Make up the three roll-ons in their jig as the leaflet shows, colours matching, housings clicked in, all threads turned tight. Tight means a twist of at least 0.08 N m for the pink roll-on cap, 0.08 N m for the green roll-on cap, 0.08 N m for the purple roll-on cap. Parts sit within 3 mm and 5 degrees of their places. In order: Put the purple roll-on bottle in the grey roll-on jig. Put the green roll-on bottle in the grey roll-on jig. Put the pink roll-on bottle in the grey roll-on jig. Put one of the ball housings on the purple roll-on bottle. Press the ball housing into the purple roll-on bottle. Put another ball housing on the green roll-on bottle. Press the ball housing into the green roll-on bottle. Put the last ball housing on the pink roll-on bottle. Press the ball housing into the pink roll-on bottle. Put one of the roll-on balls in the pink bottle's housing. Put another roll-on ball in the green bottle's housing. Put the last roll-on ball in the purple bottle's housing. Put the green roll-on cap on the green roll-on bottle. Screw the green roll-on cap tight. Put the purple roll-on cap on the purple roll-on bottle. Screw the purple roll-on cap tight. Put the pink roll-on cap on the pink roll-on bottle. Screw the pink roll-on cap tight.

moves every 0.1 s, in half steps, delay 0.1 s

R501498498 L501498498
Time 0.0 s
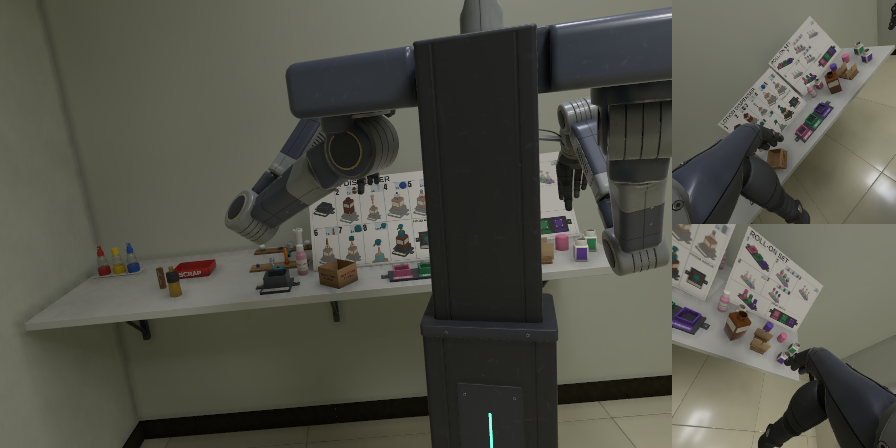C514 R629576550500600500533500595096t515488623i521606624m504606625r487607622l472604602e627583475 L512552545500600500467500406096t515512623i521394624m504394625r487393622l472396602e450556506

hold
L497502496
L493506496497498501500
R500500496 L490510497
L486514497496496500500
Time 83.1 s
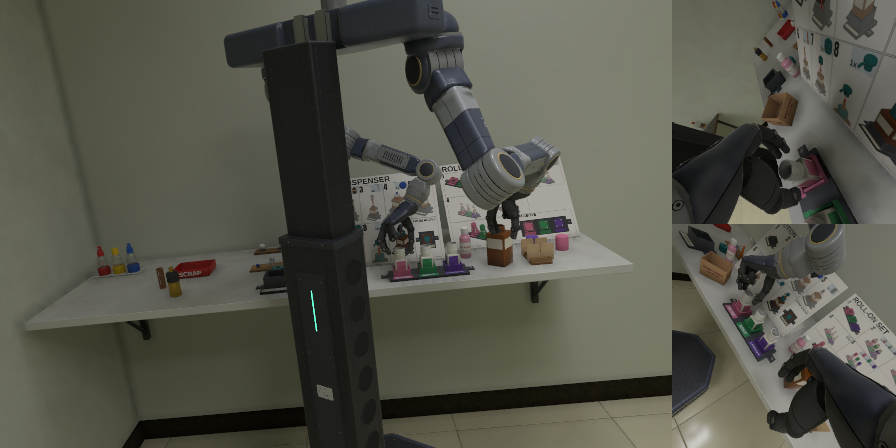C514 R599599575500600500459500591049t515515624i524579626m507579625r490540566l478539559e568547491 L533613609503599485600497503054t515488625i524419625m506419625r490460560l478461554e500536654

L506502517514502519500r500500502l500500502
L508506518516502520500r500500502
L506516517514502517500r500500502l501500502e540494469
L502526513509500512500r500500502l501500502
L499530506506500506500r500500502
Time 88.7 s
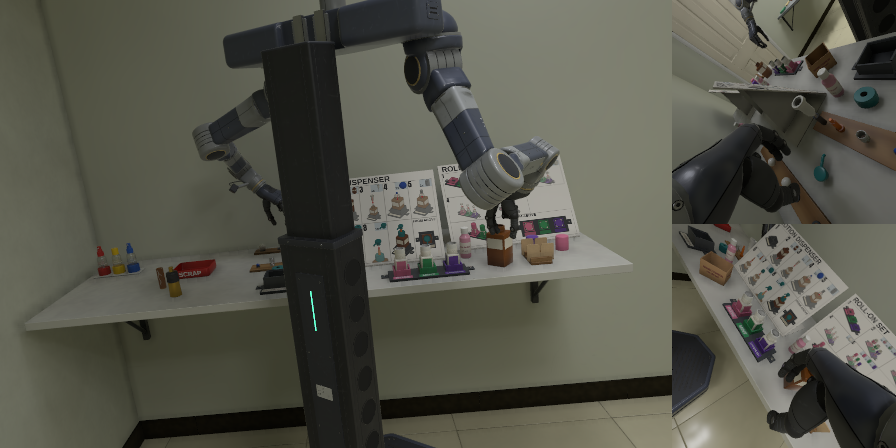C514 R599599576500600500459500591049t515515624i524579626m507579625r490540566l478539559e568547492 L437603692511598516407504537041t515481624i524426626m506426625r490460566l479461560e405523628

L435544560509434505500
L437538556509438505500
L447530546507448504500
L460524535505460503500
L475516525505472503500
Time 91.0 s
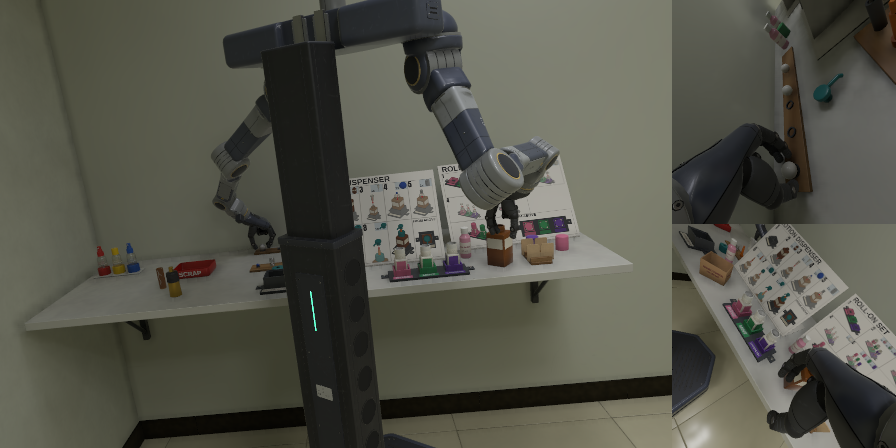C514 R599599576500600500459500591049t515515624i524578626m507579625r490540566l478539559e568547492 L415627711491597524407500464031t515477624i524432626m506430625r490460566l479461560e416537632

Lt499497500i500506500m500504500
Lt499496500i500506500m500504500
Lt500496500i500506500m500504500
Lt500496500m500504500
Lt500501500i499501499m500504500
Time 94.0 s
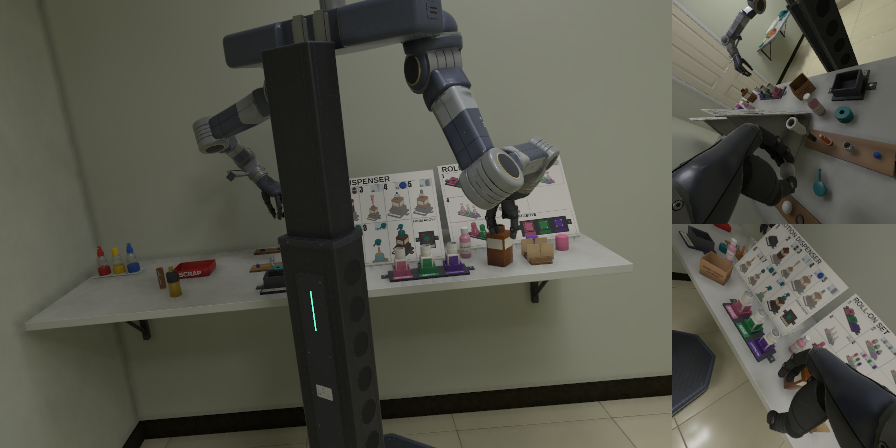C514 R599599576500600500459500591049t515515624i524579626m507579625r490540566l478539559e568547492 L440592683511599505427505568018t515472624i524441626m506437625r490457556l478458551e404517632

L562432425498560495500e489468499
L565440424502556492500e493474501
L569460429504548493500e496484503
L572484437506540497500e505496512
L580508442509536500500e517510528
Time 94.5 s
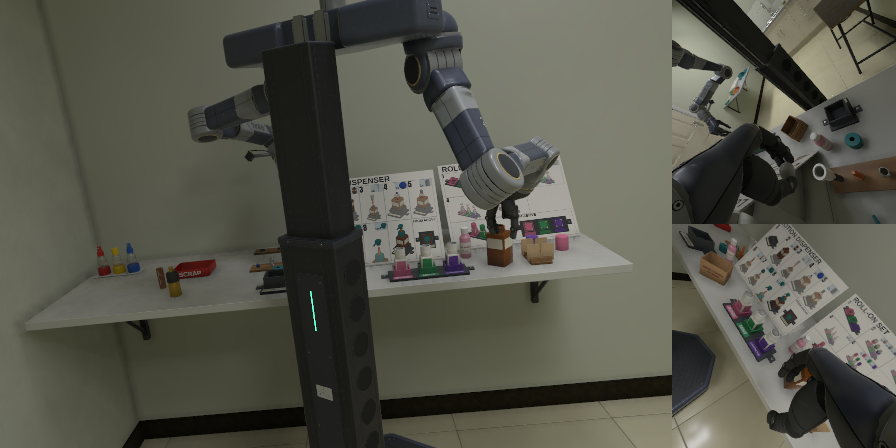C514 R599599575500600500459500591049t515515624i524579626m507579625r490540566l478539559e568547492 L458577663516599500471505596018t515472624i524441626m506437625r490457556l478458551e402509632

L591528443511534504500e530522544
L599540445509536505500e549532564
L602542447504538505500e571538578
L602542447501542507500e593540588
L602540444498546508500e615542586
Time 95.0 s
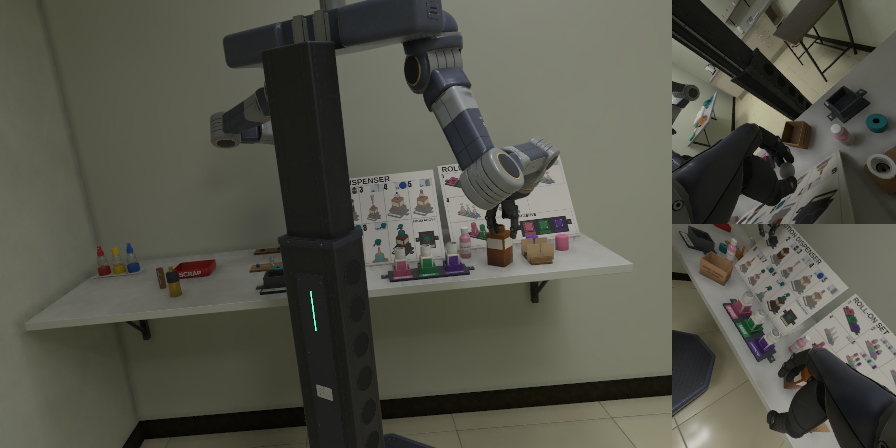C514 R599599576500600500459500591049t515515624i524579626m507579625r490540566l478539559e568547492 L484586649512599502507497600018t515472624i524441626m506437625r490457556l478458551e413515647

L600536439496548507500e631540577
L597532432497550505500e644538562
L594532426500552504500e654536544
L589532421502552505500e663532524
L584530418504552505500e663526503
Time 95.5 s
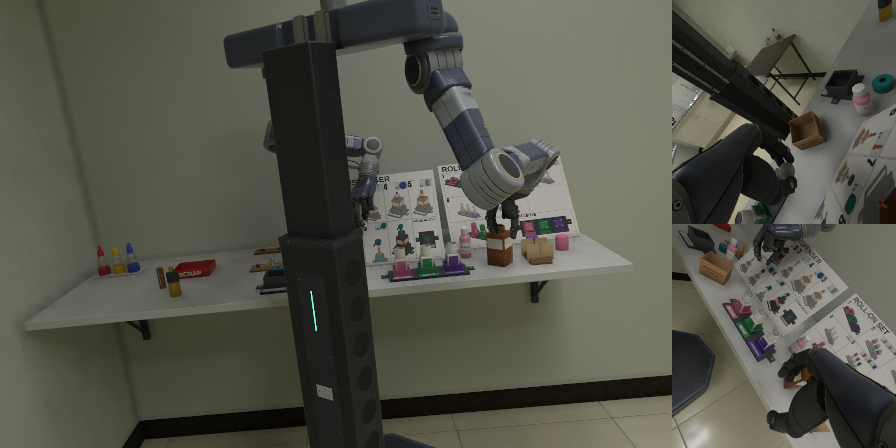C514 R599599576500600500459500591049t515515624i524579626m507579625r490540566l478539559e568548492 L511597631504600496552502585018t515472624i524441626m506437625r490457556l478458551e450526666

L580528418505550503500e658520482
L568524426504544500500e637514471
L555518437503538499500e611508465
L539512455503528499500
L524508472501516498500
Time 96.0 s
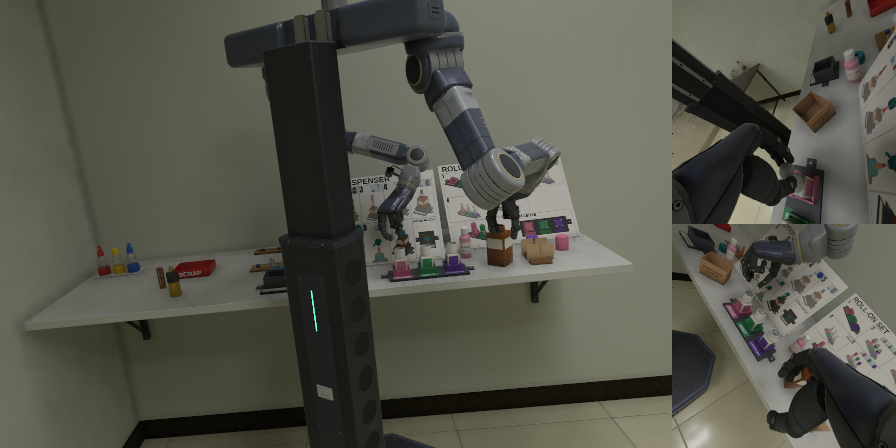C514 R599599575500600500459500591049t515515624i524578626m507579625r490540566l478539559e568547492 L529603613499600499580501559018t515472624i524441626m506437625r490457556l478458551e490531662

L512504486499510497500
L504502493
L502500497501502498500
hold
hold
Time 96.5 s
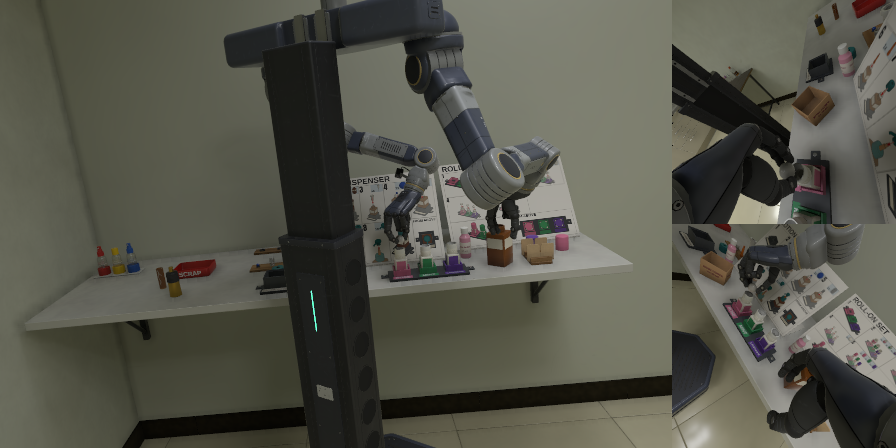C514 R599599575500600500459500591049t515515624i524579626m507579625r490540566l478539559e568547492 L533605609500600500586500552018t515472624i524441626m506437625r490457556l478458551e497532658

hold
L496510500
L493522501
L496524500
L498520499t503487496i499506498m500505497
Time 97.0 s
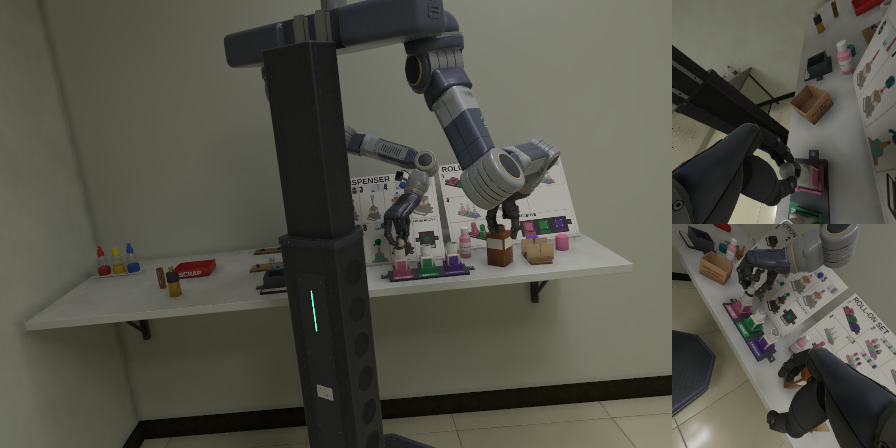C514 R599599575500600500459500591049t515515624i524579626m507579625r490540566l478539559e568547492 L533608609500600500586500552018t515472624i524441626m506437625r490457556l478458551e497533657

L497512501
hold
Lt501488497m499505498
Lt501487497
Lt501490498i499505499m500504499
L498500499500498500500t501497500i500502500m501501500
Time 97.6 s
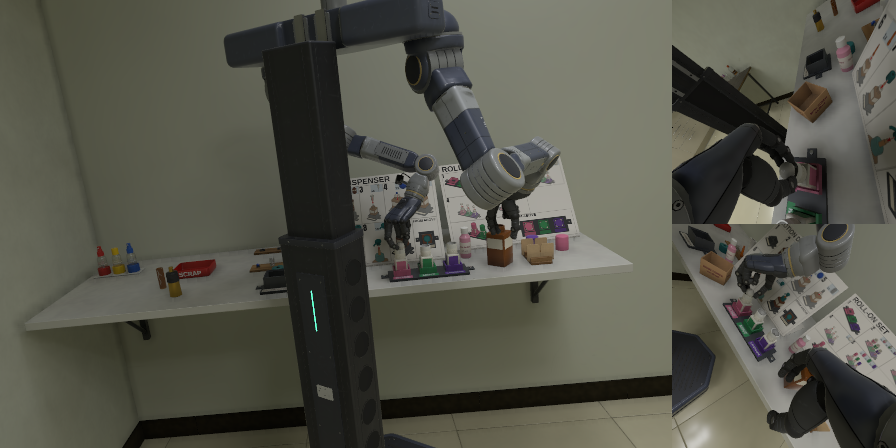C514 R599599575500600500459500591049t515515624i524579626m507579625r490540566l478539559e568547492 L533610609500600500586500552017t515472624i525441626m506437624r490457556l478458551e497534656

L498500499500496500500t500501500i500499500m501499500
Lt500502500i500498500m500498500
Lt500503500i500496500m500496500
Lt500504500i500495500m500496500
L496496500t500506499i500487499m500493500r500502504l500502504
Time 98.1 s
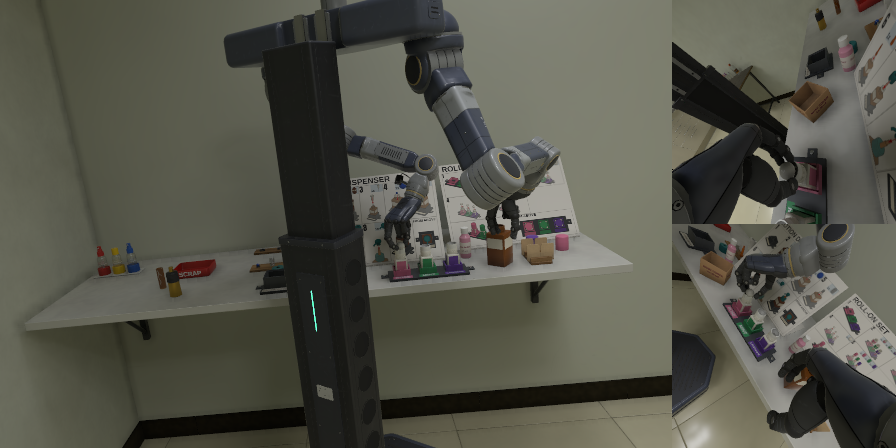C514 R599599575500600500459500591049t515515624i524578626m507579625r490540566l478539559e568547492 L533610609500600500585500553023t515474625i525439626m506435625r490457556l478458551e497534656

L496472500500502500500t500503499i499490499r500501503l500501503
L496448503t500501500i499495500m500498501r500502507l501502506e499476518
L490442515500492500500t500502500i499497500m500497500r500501504l501500503e482474529
L480444532500478500500m500497500r500500504l500500503e453478536
L466440557500460500500t500502500r500500502l500500502e414480544
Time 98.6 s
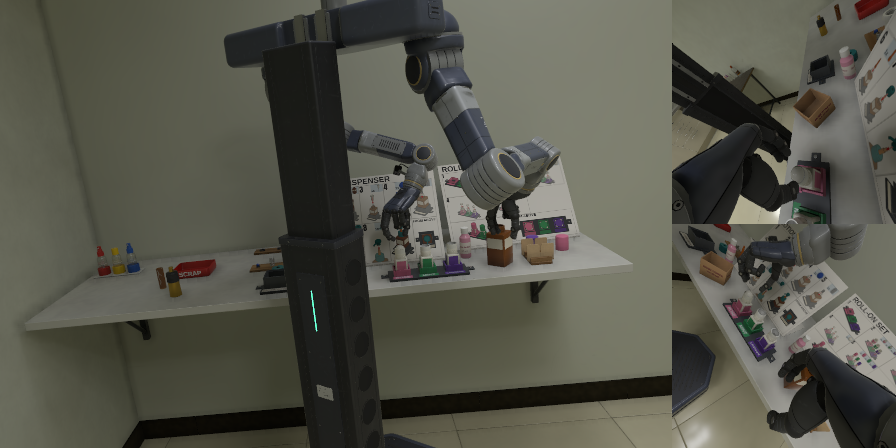C514 R599599575500600500459500591049t515515624i524579626m507579625r490540566l478539559e568547492 L532601610500600500584500554036t515479624i524427625m507428625r490459562l478460556e495530660

L455436578500444500500r500500502e382478544
L445436586500436500500r500500502e365478533
L443438587500434500500l501500501e361476517
L443440587500432500500r500501501e365476501
L443440587499432502500e372474488
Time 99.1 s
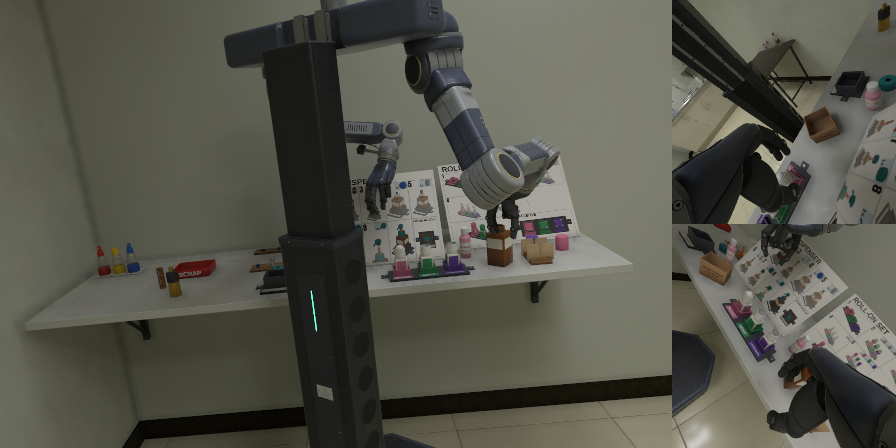C514 R599599576500600500459500591049t515515624i524579626m507579625r490540566l478539559e568547492 L520584631501600500546500589040t515481624i524426625m507425625r490459565l478460559e463524669

L443438587501432503500r500501501e380472477
L440436588502432501500e390472467
L440434588502434501500e402472462
L440436588500434500500e417472461
L439442590501434498500e427472459
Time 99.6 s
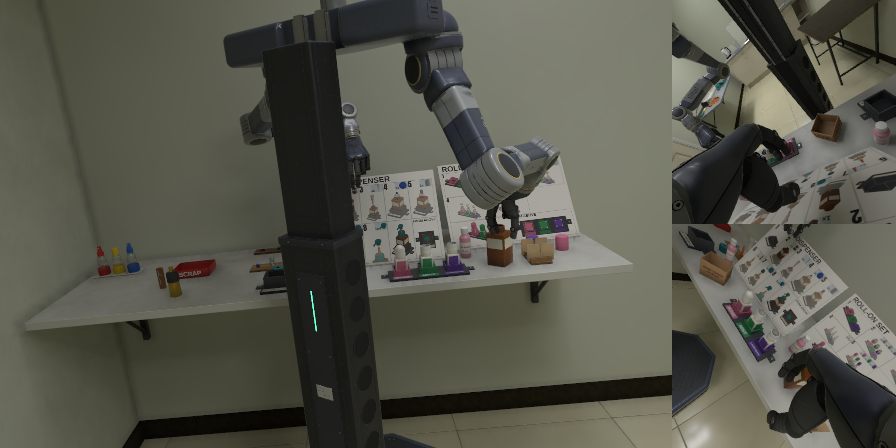C514 R599599575500600500459500591049t515515624i524578626m507579625r490540566l478539559e568547492 L504566655500600500483500598040t515481624i524426625m507425625r490460566l479460559e431517662

L437450589501434498500e436476458
L435470585501434498500e447490455
L435492581501436498500e455502452
L434518573500438496500e462516449
L433542568501440494500e468528446
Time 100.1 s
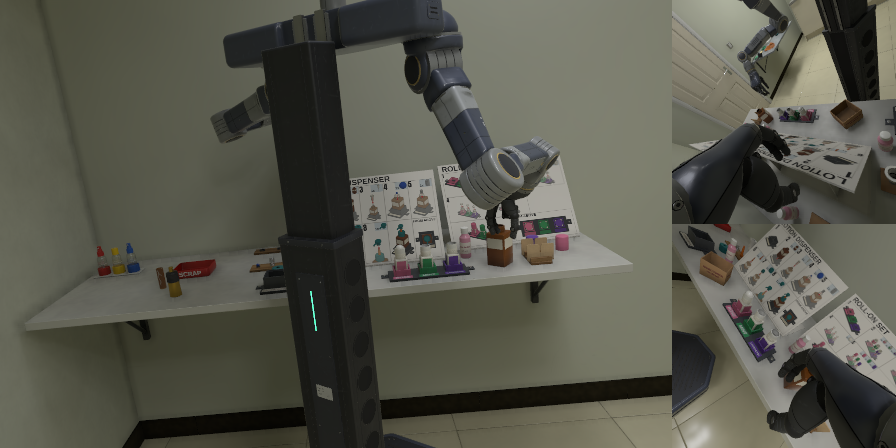C514 R599599576500600500459500591049t515515624i524579626m507579625r490540566l478539559e568547492 L487556679502600501428501569040t515481624i524426625m507425625r490460566l479460559e414513649

L433568559501442494500e476540444
L438588550503446495500e485548444
L445602542502452497500e496552450
L451608535503458499500e506552460
L457612529502462501500e512548470
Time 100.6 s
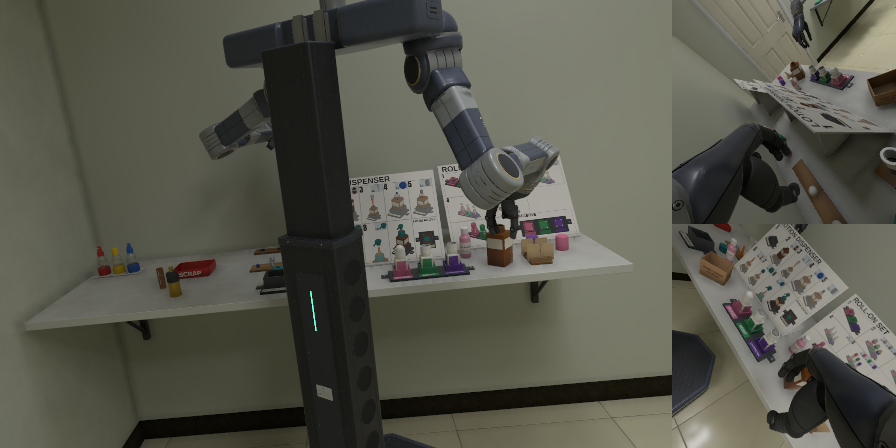C514 R599599576500600500459500591049t515515624i524579626m507579625r490540566l478539559e568547492 L469576696506600503403506522040t515481624i524426625m507425625r490460566l479460559e409524635

L463612525499466502500e520544481
L469612526498470503500e528540499
L475606529497474505500e534534512
L480590528497480505500e536526522
L486570524497484505500e531518526
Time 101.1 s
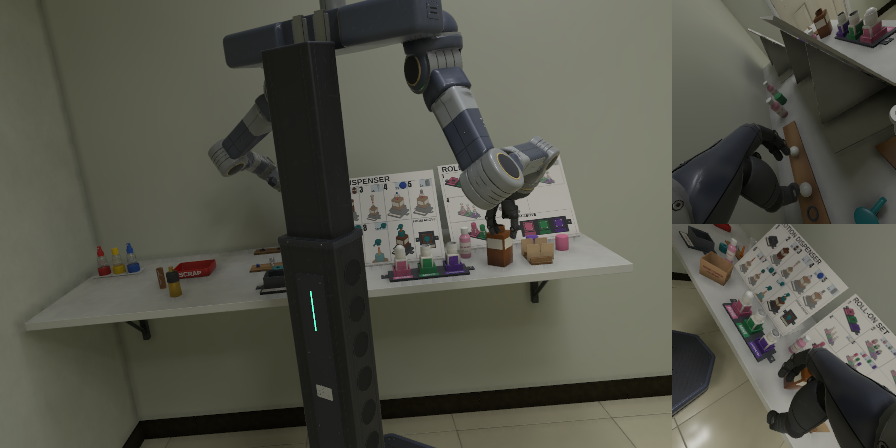C514 R599599576500600500459500591049t515515624i524578626m507579625r490540566l478539559e568547492 L459607704503600502401503491040t515481624i524426625m507425625r490460566l479460559e415536632

L492548518498490503500e526510523
L497530514499494502500
L499512506499496502500
L500502500
hold
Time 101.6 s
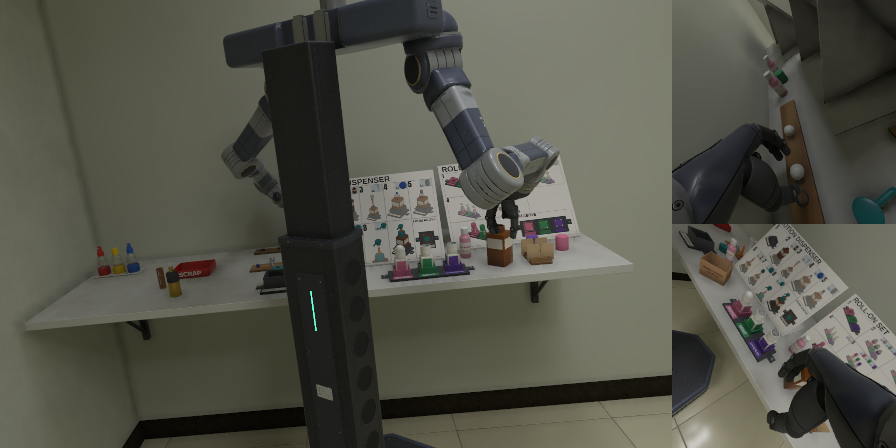C514 R599599576500600500459500591049t515515624i524579626m507579625r490540566l478539559e568547492 L457620709501600500402500481040t515481624i524426625m507425625r490460566l479460559e422538638

hold
hold
L501514498
L502528497502500501500t500496500i500504500m500504500
L502532497
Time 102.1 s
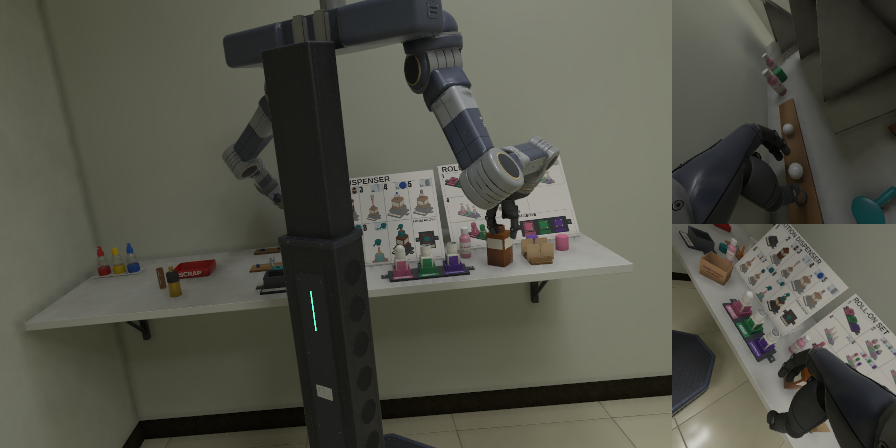C514 R599599576500600500459500591049t515515624i524579626m507579625r490540566l478539559e568547492 L457622709500600500402500481040t515481624i524426625m507426625r490460566l479460559e423539639

L501526498t500496500i500504500m500504500
L501514498t500496500i500504500m500504500
L499504497i500504500m500504500
Lt500497500i500504500m500504500
Lt500497500i500505500m500504500
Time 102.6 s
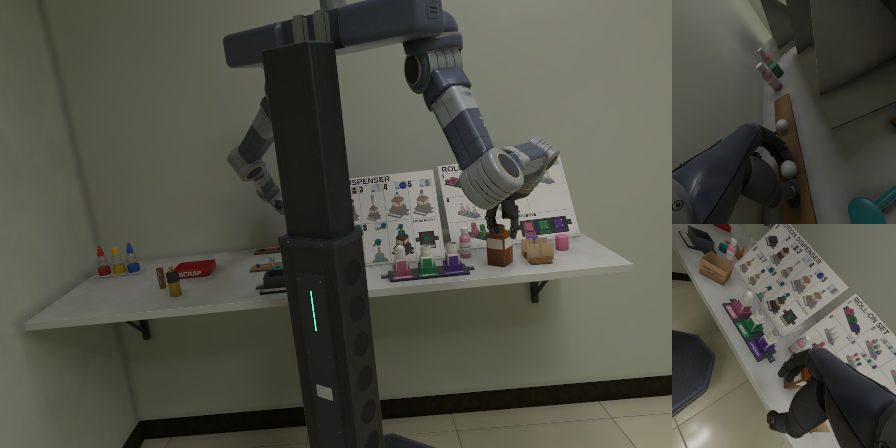C514 R599599576500600500459500591049t515515624i524578626m507579625r490540566l478539559e568547492 L457627709500600500402500481027t515475624i524433625m506433625r490460566l479460559e426541640

Lt500496500i500504500m500504500
Lt500496500i500505500m500504500
Lt500499500i500505500m500504500
Lt500499500i500501500m500501500
L501494498t500494498i499501499m500501499r500500499
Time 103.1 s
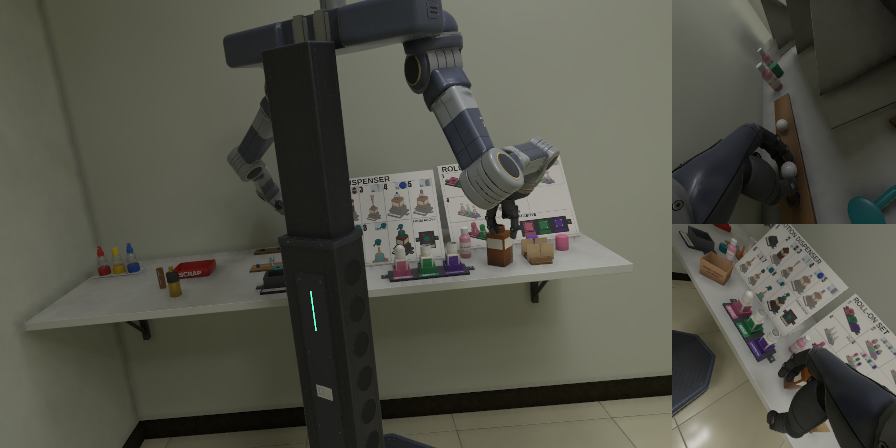C514 R599599576500600500459500591049t515515624i524578626m507579625r490540566l478539559e568547492 L457627709500600500402500481020t515473625i524438626m507437625r490460566l479460559e426541640

L502470497t501488497i499503498m500503498r500500497l500500497
L507440495501502498500t501488497i499505498e466482483
L521414487501506498500m499505498r500500497l501500497e456474480
L538398477500510500500r500500497l501499498e458470481
L549394473500512500500l501499498e464468487
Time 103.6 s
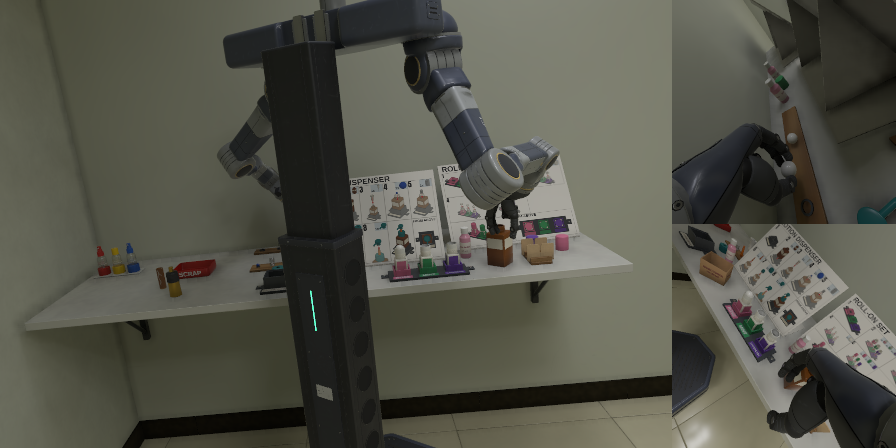C514 R599599576500600500459500591049t515515624i524579626m507579625r490540566l478539559e568547492 L461613707500600501401500484018t515471624i524437625m506437625r490460563l479460556e419537636

L556394469501514498500i499506499r500500497l500500498e471468495
L558394466499514497500l500500498e475466500
L555394462498514499500r500499497l500500498e478464506
L555396459500514500500e483464511
L555398455500514500500r500499498l500499498e486462513
